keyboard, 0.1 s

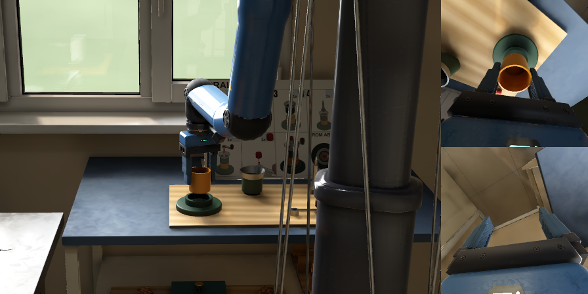R 751 543 1754, 0 100 0, -97 0 23, 94. L -42 661 1779, 0 100 0, -92 0 -40, 55. Base. Camera 1513, 1 31 95, 100 -2 0

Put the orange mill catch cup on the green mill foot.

L> f1 x10
